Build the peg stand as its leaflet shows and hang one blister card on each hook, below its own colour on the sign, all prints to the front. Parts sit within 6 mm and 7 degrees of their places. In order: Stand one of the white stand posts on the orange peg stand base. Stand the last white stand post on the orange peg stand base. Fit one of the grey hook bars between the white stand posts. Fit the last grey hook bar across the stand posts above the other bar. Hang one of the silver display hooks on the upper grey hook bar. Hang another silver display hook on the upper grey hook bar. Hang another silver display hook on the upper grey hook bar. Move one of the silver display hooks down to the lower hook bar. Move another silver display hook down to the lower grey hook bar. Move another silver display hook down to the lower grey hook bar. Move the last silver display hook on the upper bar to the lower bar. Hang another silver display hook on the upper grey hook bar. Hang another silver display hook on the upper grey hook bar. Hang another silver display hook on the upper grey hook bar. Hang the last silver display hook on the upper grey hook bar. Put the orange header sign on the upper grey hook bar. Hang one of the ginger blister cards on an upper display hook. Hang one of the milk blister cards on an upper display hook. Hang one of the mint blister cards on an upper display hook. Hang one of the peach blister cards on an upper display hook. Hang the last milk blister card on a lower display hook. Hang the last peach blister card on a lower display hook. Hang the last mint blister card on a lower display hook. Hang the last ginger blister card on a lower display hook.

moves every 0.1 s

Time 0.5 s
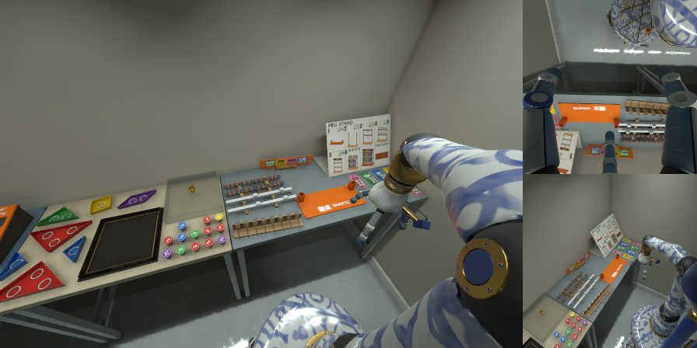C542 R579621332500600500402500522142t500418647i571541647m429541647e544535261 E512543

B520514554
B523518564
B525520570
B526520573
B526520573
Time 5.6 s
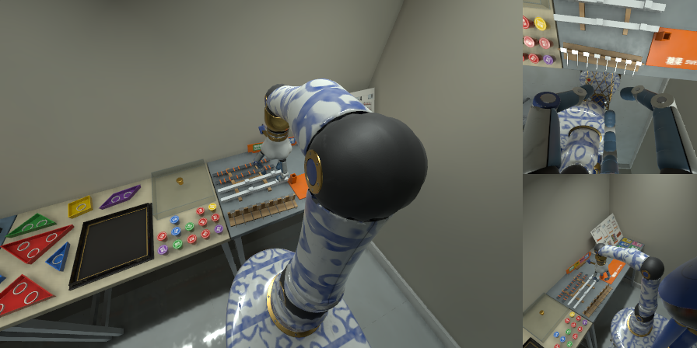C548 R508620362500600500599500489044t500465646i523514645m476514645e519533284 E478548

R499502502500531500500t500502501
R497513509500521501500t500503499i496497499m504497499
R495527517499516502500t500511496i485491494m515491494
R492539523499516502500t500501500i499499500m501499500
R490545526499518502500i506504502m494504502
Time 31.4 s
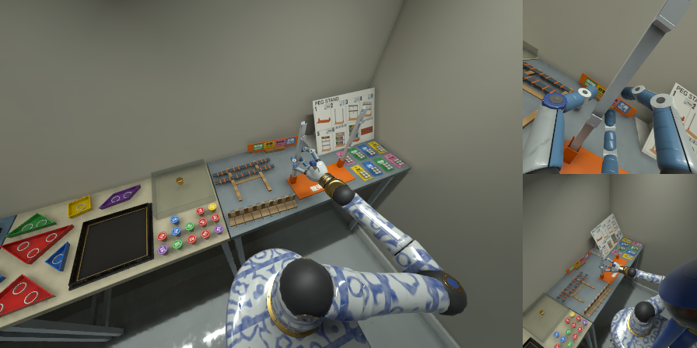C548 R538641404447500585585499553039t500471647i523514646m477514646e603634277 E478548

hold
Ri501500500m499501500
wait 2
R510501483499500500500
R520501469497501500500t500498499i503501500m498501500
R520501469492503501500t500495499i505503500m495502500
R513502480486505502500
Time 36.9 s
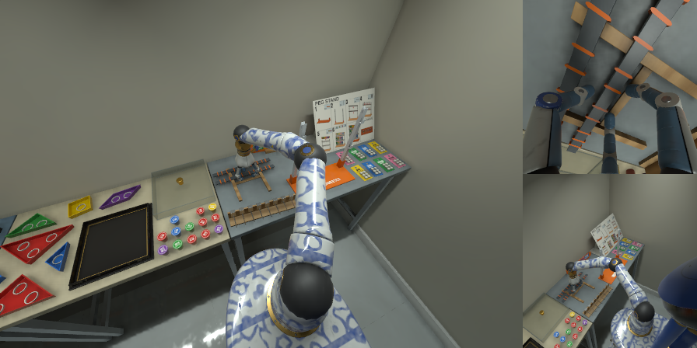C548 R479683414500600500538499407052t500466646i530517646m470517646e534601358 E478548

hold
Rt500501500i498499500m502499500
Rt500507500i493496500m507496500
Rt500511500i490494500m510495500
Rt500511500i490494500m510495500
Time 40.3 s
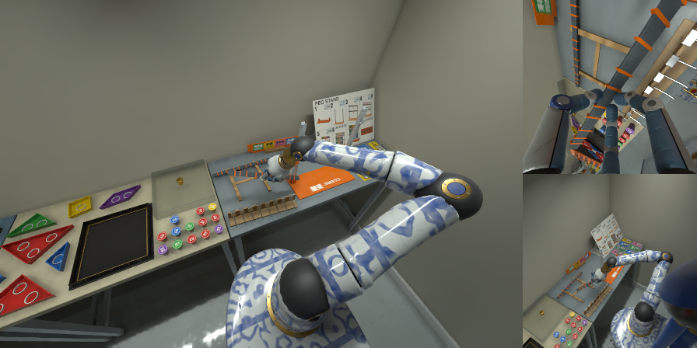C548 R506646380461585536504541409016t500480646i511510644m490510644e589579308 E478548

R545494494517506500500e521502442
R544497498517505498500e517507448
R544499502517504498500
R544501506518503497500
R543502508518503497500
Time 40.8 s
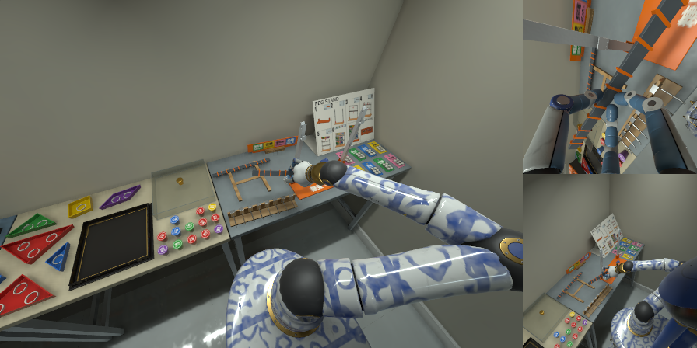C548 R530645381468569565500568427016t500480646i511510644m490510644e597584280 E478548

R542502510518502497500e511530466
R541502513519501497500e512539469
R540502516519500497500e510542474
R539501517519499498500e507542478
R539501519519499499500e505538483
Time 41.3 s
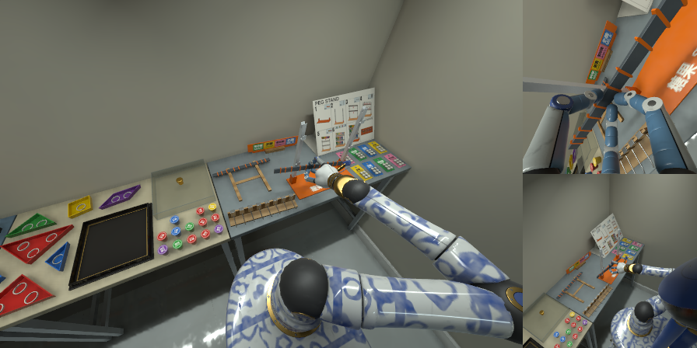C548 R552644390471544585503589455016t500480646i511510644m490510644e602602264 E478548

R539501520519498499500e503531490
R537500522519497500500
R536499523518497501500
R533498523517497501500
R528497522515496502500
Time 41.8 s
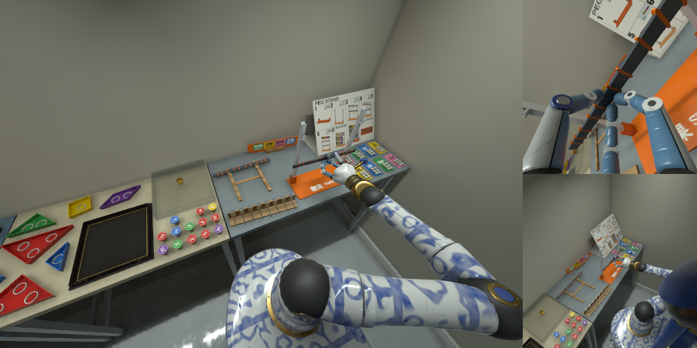C548 R570644402465515593504599486016t500480646i511510644m490510644e604610266 E478548

R521497517512497502500
R514497512509498501500
R507498506
hold
hold
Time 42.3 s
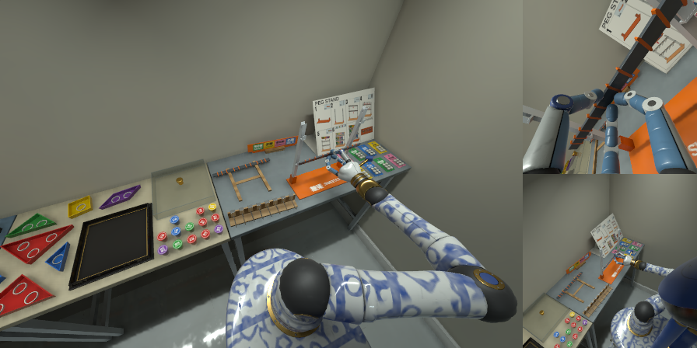C548 R575643406462505592503600496016t500480646i510510644m490510644e604612272 E478548

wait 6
R500499500
hold
R500499501
hold
hold
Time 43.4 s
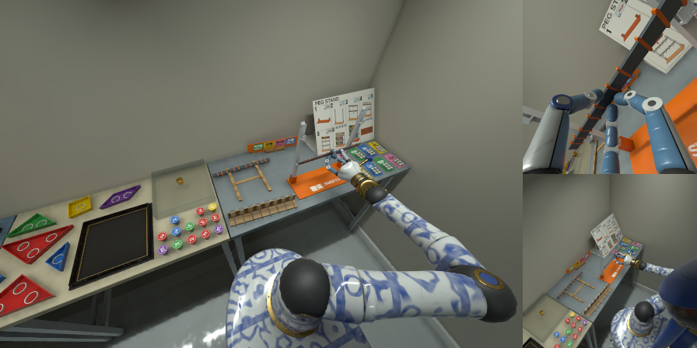C548 R575643406462505593503600496016t500480646i510510644m490510644e604612272 E478548

R497500506
R494500513499500500500
R492500517498500500500
R493501515498500500500
R496504509
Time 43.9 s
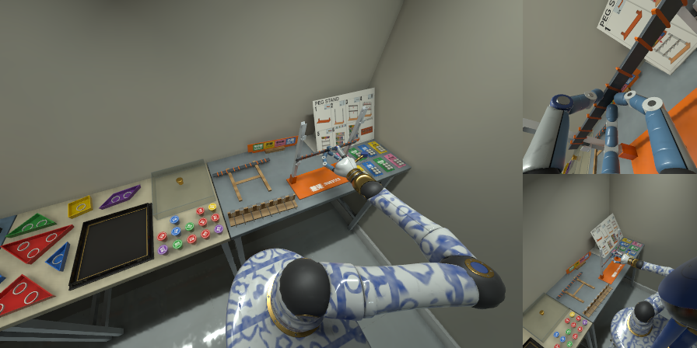C548 R573643413462507592503600494016t500480646i510510644m490510644e605613278 E478548

R498507503
R499510502
R499511501
R499511501
R499510501
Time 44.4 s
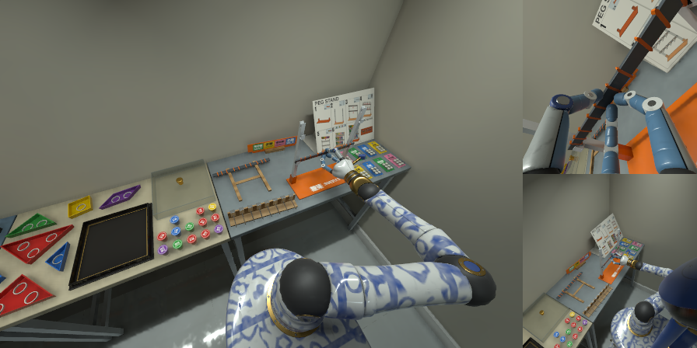C548 R572648413462507592503600494016t500480647i510509644m490509644e605616279 E478548

R499507501
hold
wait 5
Rt500504498i499498499m501498499
Rt500499500i499500500m501500500
Ri501501500m499501500
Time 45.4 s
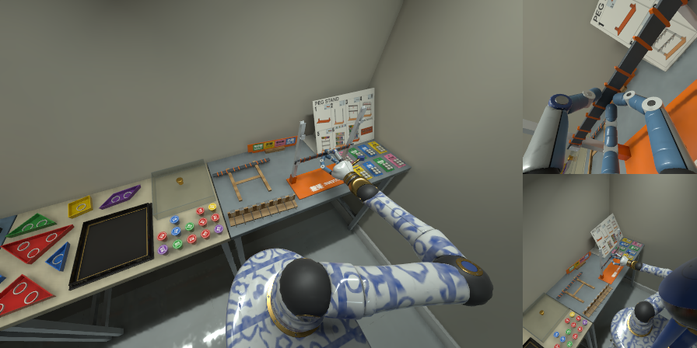C548 R572649413462507592503600494016t500477647i510509643m490509643e605617279 E478548

Rt500499500i502501500m498501500
Rt500499500i503502501m497502501
Rt500498500i504502501m496502501
Rt500494500i509504502m491504502
Rt500495499i510503502m490503502
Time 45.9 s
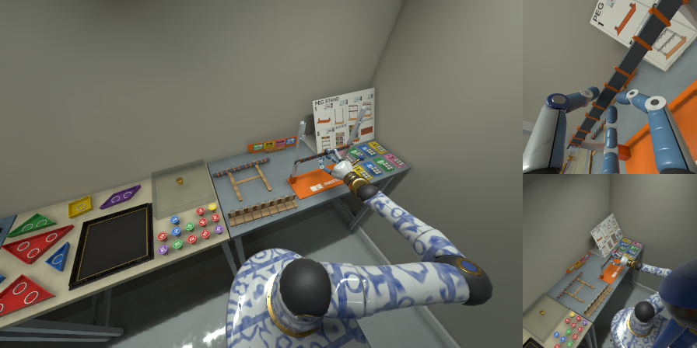C548 R572649413462507592503600494028t500472647i515512645m485512644e605618279 E478548

Rt500498499i511503502m489503502
Ri509502502m490502502
Ri507501501m495501501
Ri502500501m499500501
Rm501500500
hold
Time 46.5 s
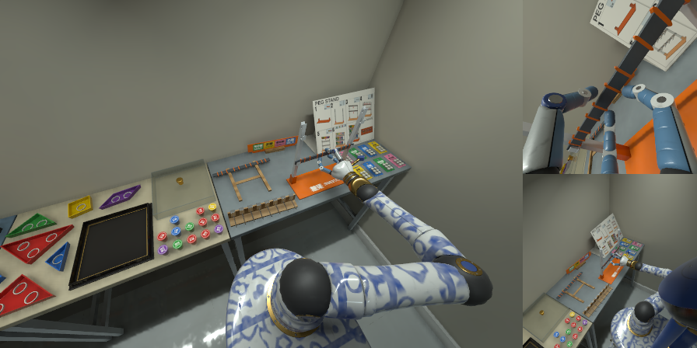C548 R572649413462507592503600494041t500472646i525514647m475514647e605618279 E478548

Ri499500500
R504500490499500500500
R510499472
R505500460496499498500t500494500i505503500m495503500
R489504458490498494500
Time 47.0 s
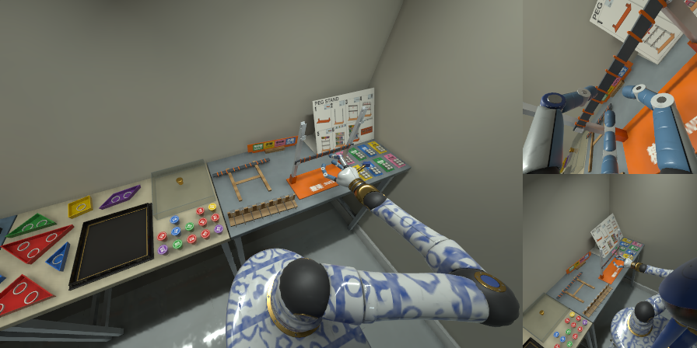C548 R573650401462512592505599489046t500469646i527515647m474515647e604612271 E478548

R473506463486498491500
R462507469484497491500
R455506476483497491500
R451505482482497491500
R448503487482497492500
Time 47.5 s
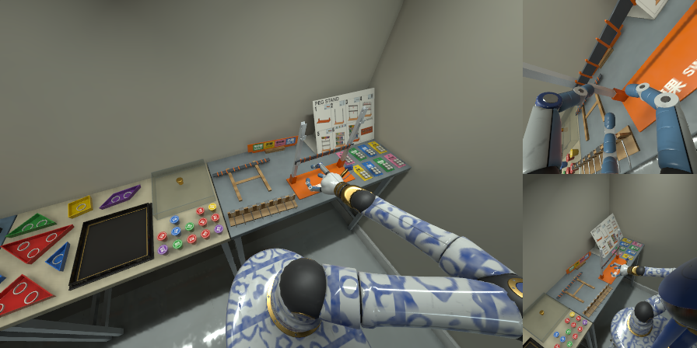C548 R552653387463544582522590461052t500466646i530517647m471517647e601596264 E478548

R445503492482497492500
R444502497483498492500
R444501501483498492500
R444501505483498492500
R445501509483499492500
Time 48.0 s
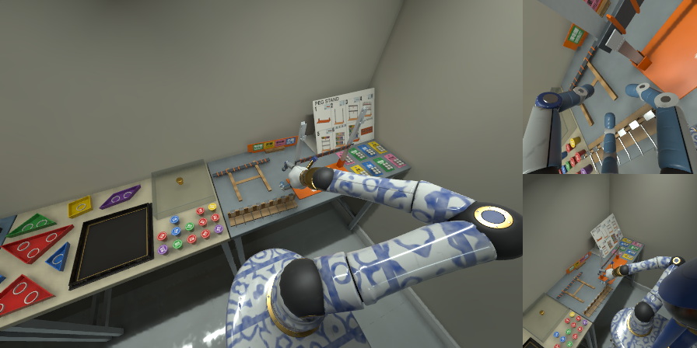C548 R522655387469572562535569437052t500466646i530517647m471517647e594579290 E478548

R445501513484499493500e459469567
R446501516485499493500e457482565
R447502520485500493500e455493564
R448503523484500493500e453503562
R450504527484501493500e451513560
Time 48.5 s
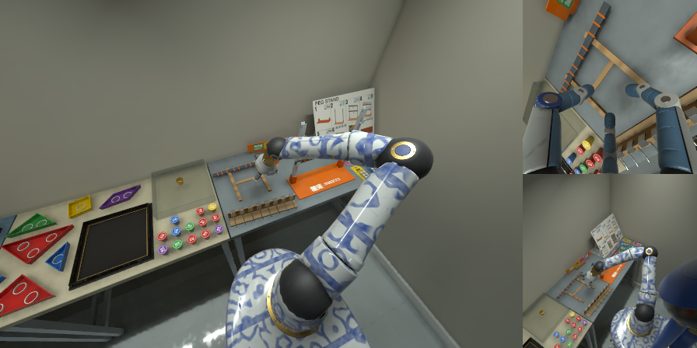C548 R495657397479591537542542420052t500466646i530517647m471517647e571571325 E478548

R453506531484501493500
R456509536485502492500
R461512541485503492500
R469514543486504493500
R480516543488504493500
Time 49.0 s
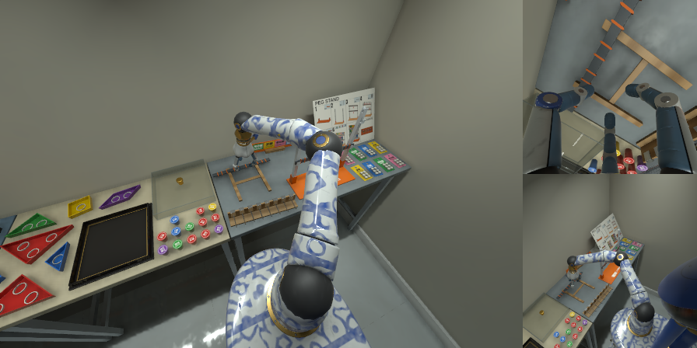C548 R475664416493599508542510410052t500466646i530517647m471517647e539586352 E478548

R489516538491504494500
R495514530494504495500
R499509519498503496500
R501504509
hold
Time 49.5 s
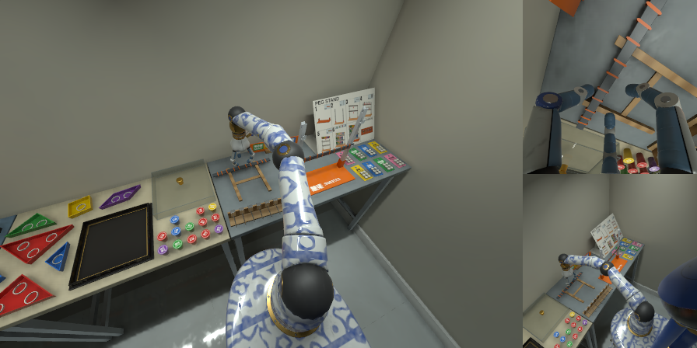C548 R473669426500600499538499408052t500466646i530517647m471517647e517600359 E478548

R502500501501500500500
R501500501
hold
hold
hold
R501509500
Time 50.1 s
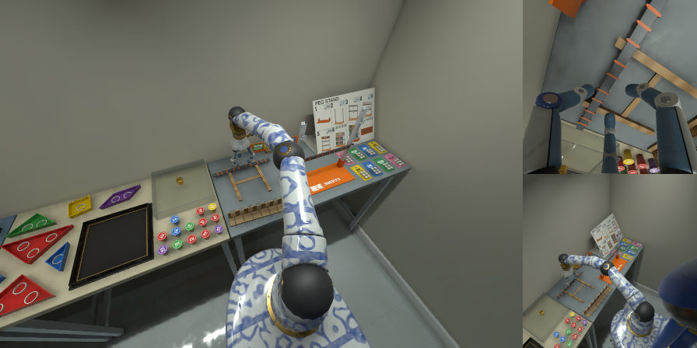C548 R473670426500600500538500408052t500466646i530517647m471517647e518600359 E478548

R501519500
R500523500499500499500
R500522500
R500520500
R500517500
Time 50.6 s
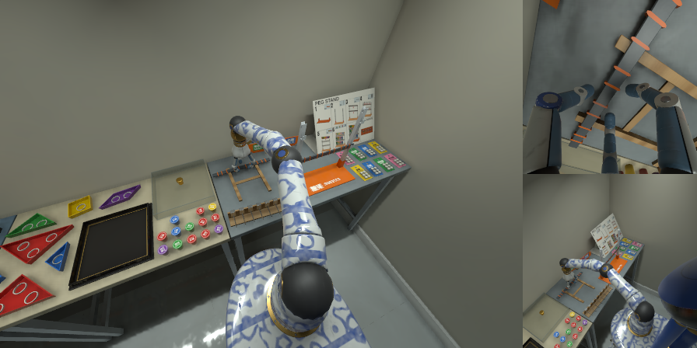C548 R474681426501600498538498408052t500466646i530517647m471517647e517605360 E478548

R500510500
hold
hold
Rt500502500i497498500m502499500
Rt500508500i492495500m507496500
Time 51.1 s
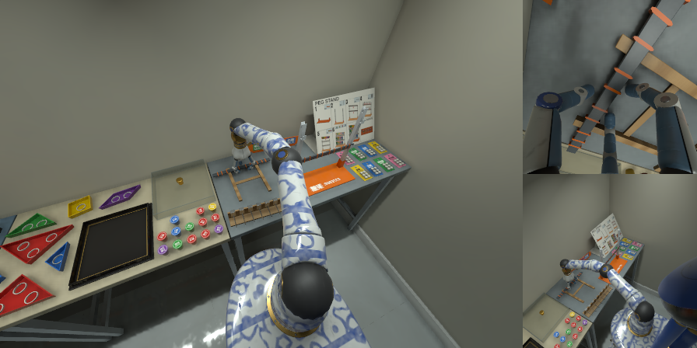C548 R474683426501600499538499408052t500466646i529517647m471517647e517607360 E478548

Rt500512500i489494500m510494500
Rt500512500i489494500m510494500
Rt500512500i488493499m511494500
Rt500501499i498498498m501499499
Rt500504497i496496497m503496497
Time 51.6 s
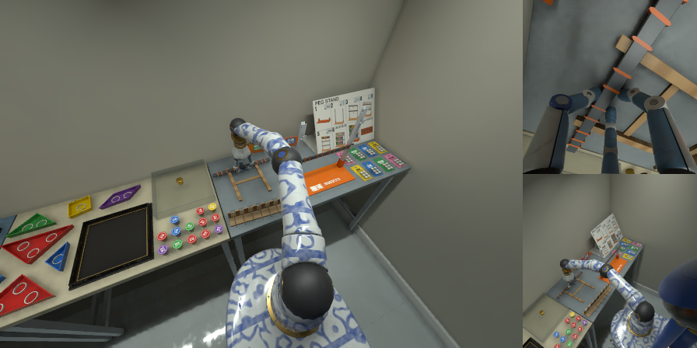C548 R474683426501600499538499408029t500476648i518512647m482512647e517606360 E478548

Rt500507496i493494495m507494495
Ri492494496
Rt500509497i493494496m507495497
Ri496495498m504496498
hold
Rt500508497
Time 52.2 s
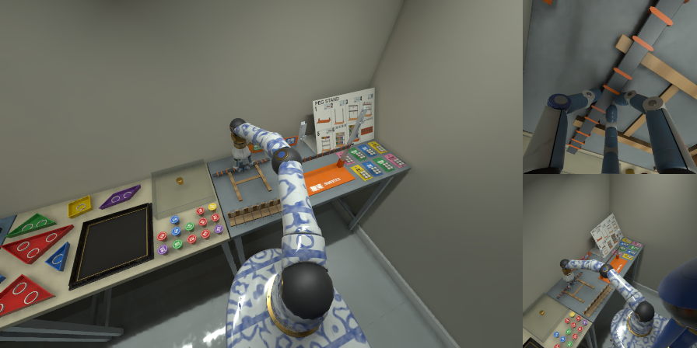C548 R474683426501600499538499408018t500477646i511509644m489510643e517607360 E478548

hold
hold
R500486500501501500500
R502470500502501501500
R506458501508502503500
R510452501513504505500
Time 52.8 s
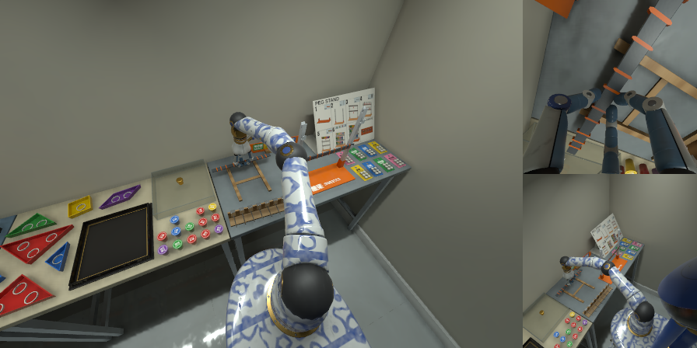C548 R475673427499600504536504407018t500477646i510509644m489510643e522599358 E478548

R515448498516504505500e546456483
R517448495517504505500
R519448492517504505500i498495498m500496499
R521449489517503505500
R522449487517503505500
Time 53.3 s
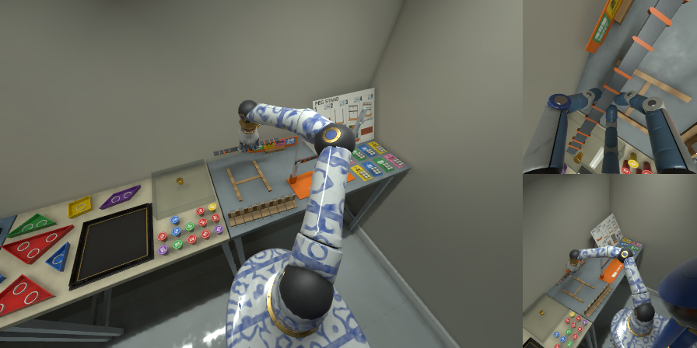C548 R484645425492593537528537411018t500477646i510509644m489510643e545574344 E478548

R523451486517503504500e530462458
R525452485517502503500
R526453484516502503500
R527455483516501503500
R528456483516501502500e517475447
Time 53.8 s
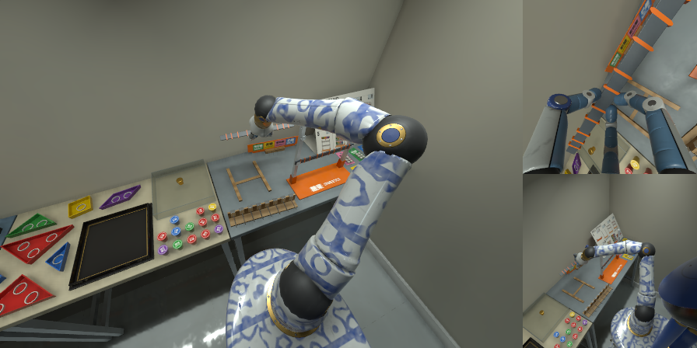C548 R497618418489575565521565427018t500477646i510509643m488510643e557555318 E478548

R530458483516501502500e516481446
R532459483517501503500e516486445
R534461483517500503500
R536463483517499502500
R539465483517499503500
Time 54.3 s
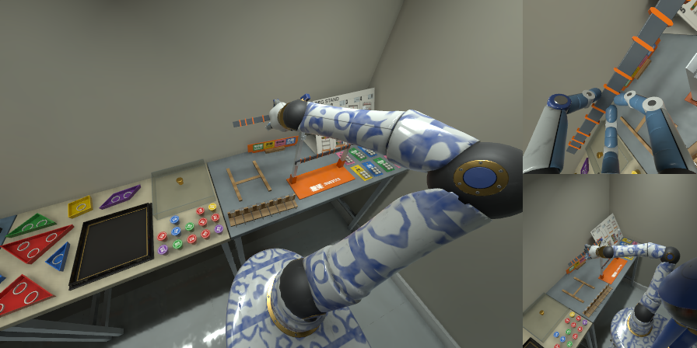C548 R514596409487551585517586451018t500477646i510509643m488510643e567548289 E478548

R542467483518498503500
R547471485519498504500
R551477487519497504500
R554486490518496505500
R556496494517495505500
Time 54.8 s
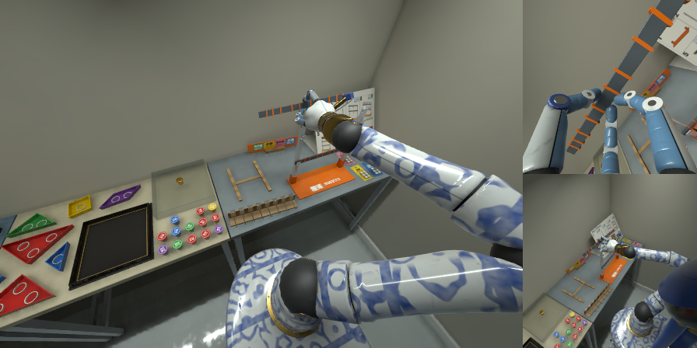C548 R539581401480519596513598483018t500477646i510509643m488510643e589569269 E478548

R555510500515494506500
R553521505513493507500
R547531510510493507500
R541537513507494506500
R534538514505495505500
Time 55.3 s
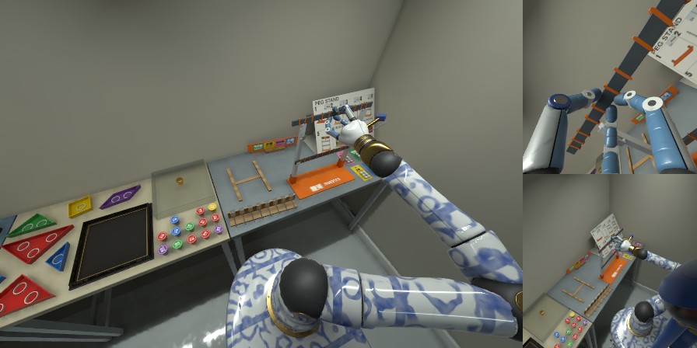C548 R565593403468496595502600505018t500477646i510509643m488510643e602601265 E478548

R528536514503496505500
R521529511501497504500
R514521509500498503500
R507511504
hold
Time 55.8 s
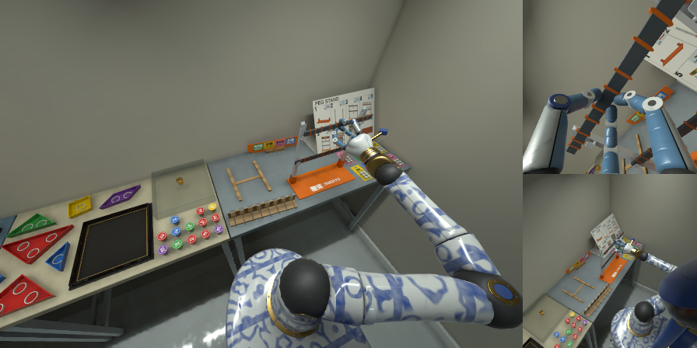C548 R574607408463491592496600508018t500478646i510509643m488510643e604610270 E478548

hold
hold
hold
hold
hold
R498500507
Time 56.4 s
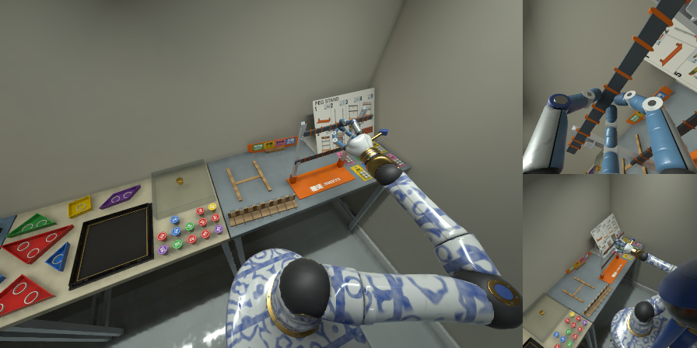C548 R574607409463491593496600508018t500478646i510509643m488510643e604609270 E478548

R496501513501499500500
R495503515
R496504512
R498505507
R500508503500501499500
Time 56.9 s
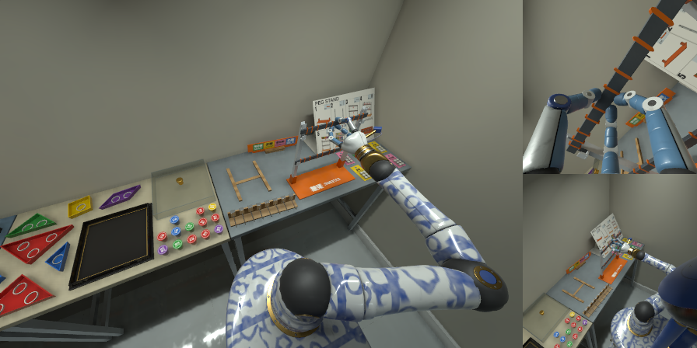C548 R573610415463490592496600509018t500478646i510509643m488510643e605612276 E478548

R500509501
R499509500
R500510500
R500509500
R500505500
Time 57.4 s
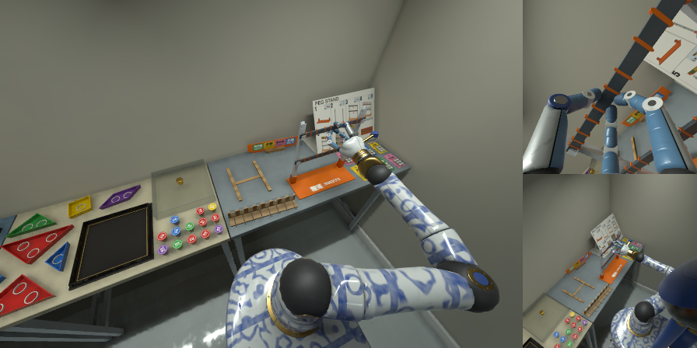C548 R572615415463490592497600509018t500477646i510509643m488509643e605617276 E478548

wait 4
R500501500t500504499i499498500m501499500
Rt500501500i500501500m500501500
Rt500499500i501501500m499501500
Rt500499499i502501500m498501500
R500500500t500498499i503501500m497501500
Rt500498499i503501500m497501500
Rt500496500i508503502m493503502
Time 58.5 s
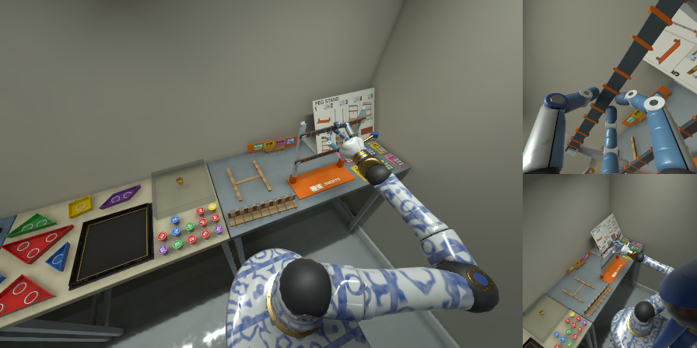C548 R573615415463491592497600509024t500473646i512510643m486510643e605617276 E478548

Rt500497500i510503502m492503502
Rt500499500i509503502m492503502
Rt500501500i508502502m494501502
Ri504501501
hold
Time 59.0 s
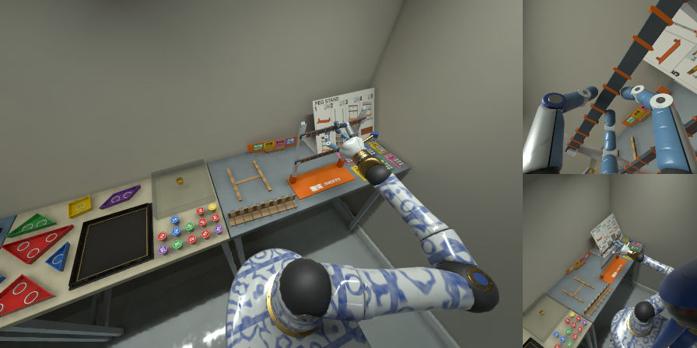C548 R573615415463491592497600509039t500472646i524514646m476513646e605617276 E478548

Rm499501500
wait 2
R507502483
R514503467498501501500t500502500i499499500m502499500
R512501469492504502500t500505500i497498500m504498500
R506500483486507503500
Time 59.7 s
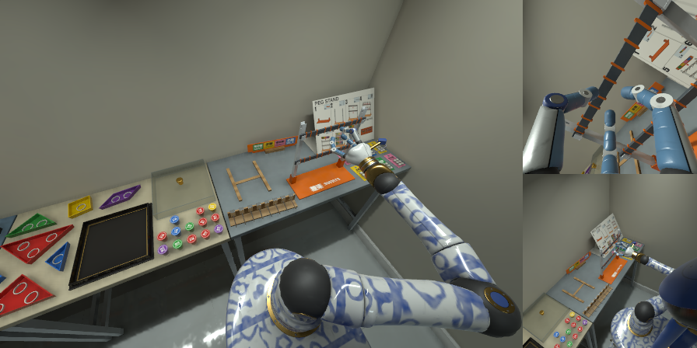C548 R576616406465492593496600507038t500473646i524514646m476514646e604612266 E478548

R501501492483509503500t500501500i499499500m501499500
R500500494483510503500t500504499i494497498m505497498
R498501495483511503500t500501500i499500500m500499500
R496502495483511503500t500504499i496498499m504497499
R495503495484511503500t500499500i501500501m499500501
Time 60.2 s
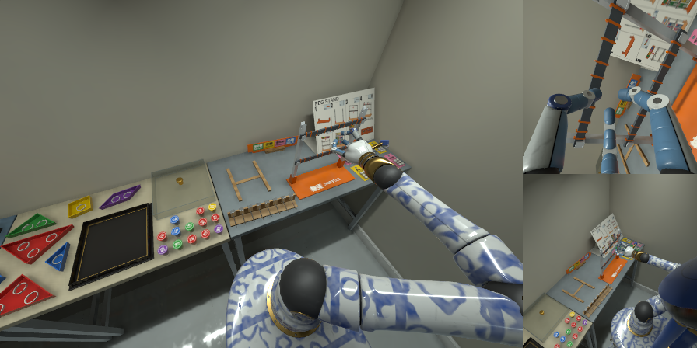C548 R577617401483522596487596476028t500478646i519511646m481511646e599592262 E478548

R494504495484512502500t500499501i501500501
R492505495484513501500t500498501
R490507495484513502500
R488509495485514502500
R488510495486514501500
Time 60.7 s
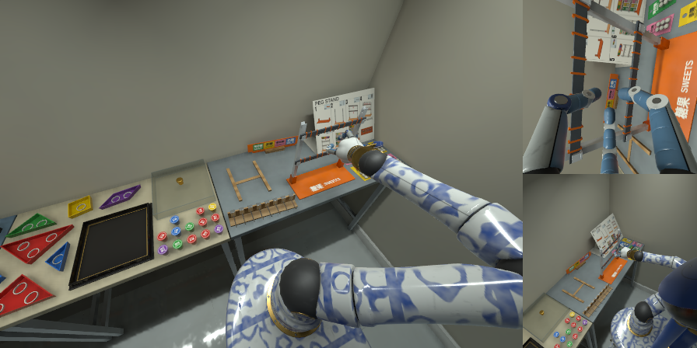C548 R573621398503548588474585454029t500477647i520511646m480511646e591573267 E478548

R485511494486514501500
R484513493487515501500
R482516493487516501500
R480518493488516501500
R478519492489517501500
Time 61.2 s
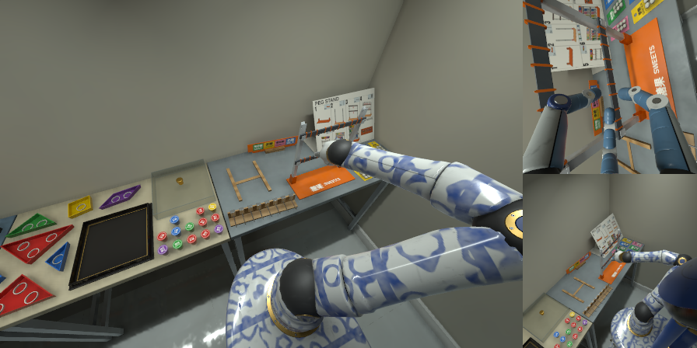C548 R565630394524567570458572446030t500477647i520511646m480511646e582560281 E478548

R477521491489518501500
R475523490490518501500
R474525490491518501500
R472527488492518501500e480501547
R471529487492518501500e482507548
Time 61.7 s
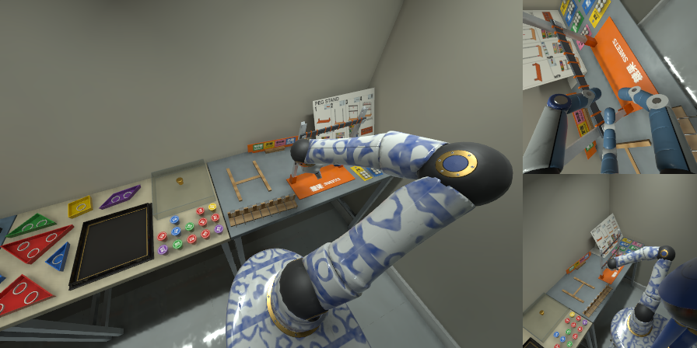C548 R552643388542577547439563452030t500477647i520511646m480511646e570555303 E478548

R470531486493519502500e481512549
R469533486495519502500e480517549
R469533486496518502500e480520546
R472531486496517502500e481521541
R478525488497514501500e485519531
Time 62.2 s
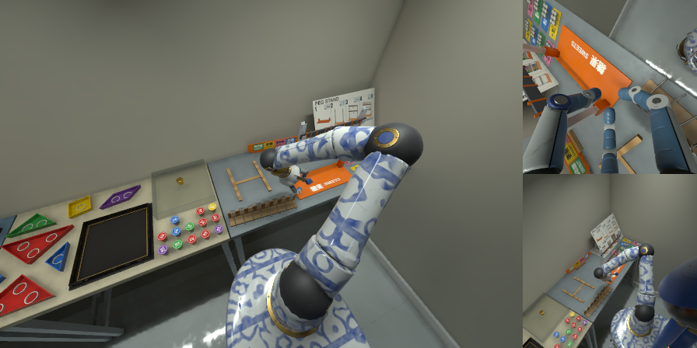C548 R536660379552582524424557470030t500477647i520511646m480511646e560564327 E478548

R484518491499509501500
R491510495499505501500
hold
hold
hold
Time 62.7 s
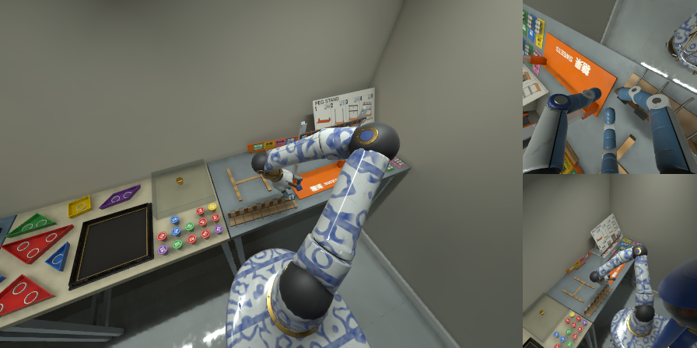C548 R532665377554583518421556476030t500477647i520511646m480511646e557567333 E478548

hold
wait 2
R500508498500499500500
R499516497500499501500
R499518498
R500515499
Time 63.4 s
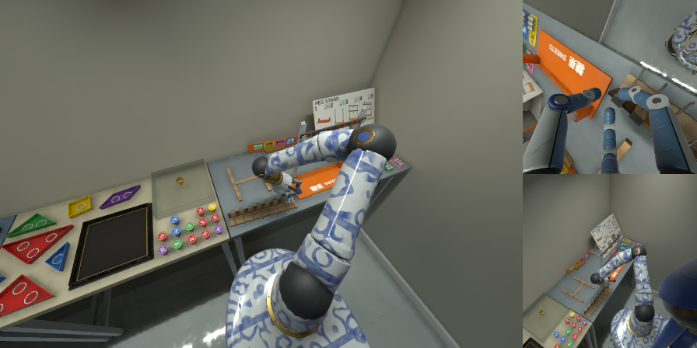C548 R532670376553583518421556475030t500477647i520511646m480511646e557570335 E478548

R500509500
hold
hold
Rt500503500i498499500m502499500
Rt500505500i496498500m504498500
